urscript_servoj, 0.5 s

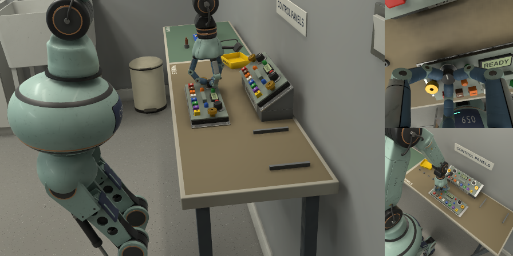R joints 0 22 129 0 23 134, 360 -1 32, 0 0 -100, -69 -72 0, 19, tips 0 -20 131, 15 8 131, -13 7 132. Torso joints 289. Base. Camera 231 -1361 542, 4 90 -43, 99 -8 -7
servoj([0.0024, 0.3754, 2.2457, 0.0012, 0.3980, 2.3318])
rq_move(222)
set_thumb([0.000, -0.020, 0.131])
set_index([0.015, 0.008, 0.131])
set_middle([-0.013, 0.007, 0.132])
set_torso([0.289])
set_base([0.000, 0.000, 0.0000])

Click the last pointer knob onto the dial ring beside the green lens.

servoj([0.0026, 0.3846, 2.2459, 0.0017, 0.3880, 2.3310])
rq_move(249)
set_thumb([0.000, -0.007, 0.123])
set_index([-0.001, -0.003, 0.118])
set_middle([0.004, -0.003, 0.119])
